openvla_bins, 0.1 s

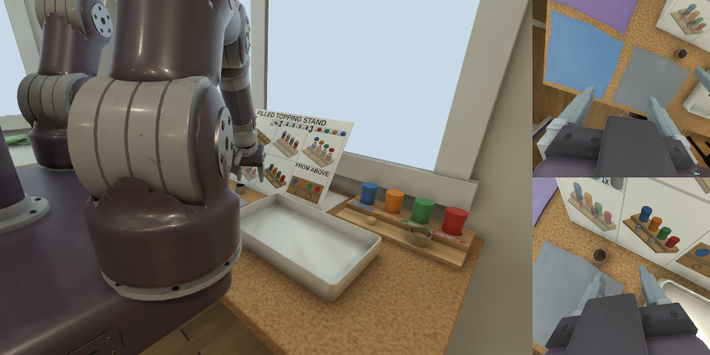R -51 -4 833, 5 64 77, 99 6 -12, 62. L -320 -187 856, 3 90 44, 82 22 -52, 94. Base. Camera 393, 2 -93 -37

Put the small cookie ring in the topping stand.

120 126 135 128 124 127 167 128 128 128 128 128 128 255 128 128 128
